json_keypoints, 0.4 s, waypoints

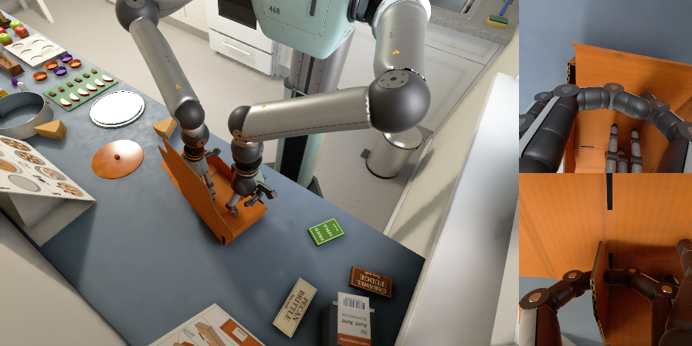R 522 -85 886, 15 -13 -98, 19 98 -10, 0, tips 0 -11 128, 23 83 142, 0 5 129, -23 77 145. L 497 126 945, 7 3 -100, 99 -12 7, 80, tips 0 47 142, 23 22 98, 0 -51 146, -23 -103 129. Base. Camera 817 382 1672, -48 -32 -81, -59 81 3
{"right": {"points": [504.4, -69.2, 1003.3, 520.4, -94.5, 886.7, 524.2, -75.0, 884.7], "thumb": [0.0, -11.1, 128.3], "index": [23.0, 82.6, 142.3], "middle": [0.0, 5.0, 129.5], "ring": [-23.0, 77.3, 145.1]}, "left": {"points": [488.0, 121.8, 1064.4, 546.2, 119.8, 948.2, 447.1, 131.6, 941.4], "thumb": [0.0, 46.9, 142.3], "index": [23.0, 21.7, 97.7], "middle": [0.0, -50.8, 146.0], "ring": [-23.0, -102.9, 128.8]}, "base": [0.0, 0.0, 0.000]}

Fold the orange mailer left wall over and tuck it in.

{"right": {"points": [505.0, -65.4, 988.4, 519.1, -97.5, 873.3, 522.9, -78.2, 870.0], "thumb": [0.0, 6.8, 114.9], "index": [23.0, 77.5, 144.9], "middle": [0.0, -23.3, 106.5], "ring": [-23.0, 78.1, 145.2]}, "left": {"points": [508.4, 129.8, 1070.1, 543.0, 120.2, 945.9, 452.1, 150.0, 955.5], "thumb": [0.0, 48.0, 145.3], "middle": [0.0, -46.5, 146.4], "ring": [-23.0, -103.1, 128.6]}, "base": [0.2, -0.1, -0.001]}
